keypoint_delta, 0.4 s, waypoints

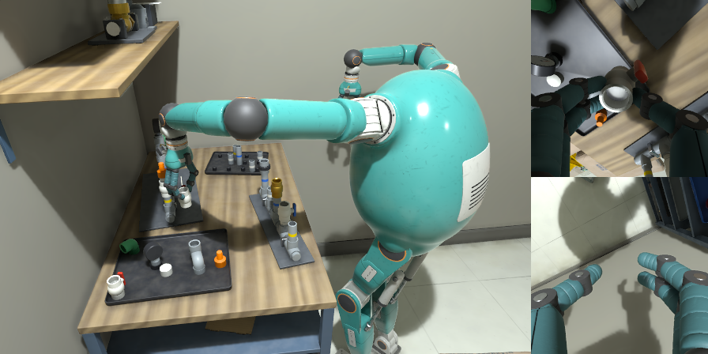R 337 541 1484, -1 100 0, -95 -1 30, 38, tips 0 -28 145, 12 27 147, -12 27 146. L -259 565 933, -1 100 1, 56 0 83, 22, tips 0 19 144, 12 -21 146, -12 -20 147. Base. Camera 745, -1 49 87, 100 3 0

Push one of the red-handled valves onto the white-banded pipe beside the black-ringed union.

R500500500495500501504500498t500500500i500500500m500500500 L596498549504501476502501524t500472485i500526489m500526488
